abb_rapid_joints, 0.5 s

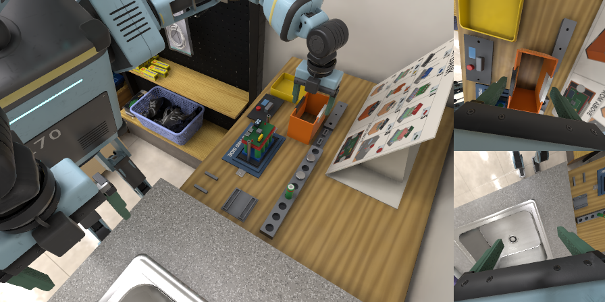R joints 137 26 -86 93 -67 103 -109, 461 -101 328, 0 0 -100, 0 100 0, 110. L joints -37 108 48 88 99 -77 -71, 471 532 100, 1 0 -100, 99 13 1, 88. Torso joints 441. Base. Camera 701 -58 692, -42 42 -80, 76 65 -6
T_ROB_R: MoveAbsJ [136.8,26.1,-85.6,93.4,-67.1,103.0,-109.2], vmax, fine, tool0;
T_ROB_R: g_MoveTo 110.0;
T_ROB_L: MoveAbsJ [-37.2,107.5,48.1,88.1,99.2,-77.0,-71.4], vmax, fine, tool0;
T_ROB_L: g_MoveTo 88.5;
Set_torso [440.7];
Set_base [0.0,0.0,0.0];

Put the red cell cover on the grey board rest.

T_ROB_L: MoveAbsJ [-30.5,105.9,48.5,99.8,98.2,-82.4,-61.2], vmax, fine, tool0;
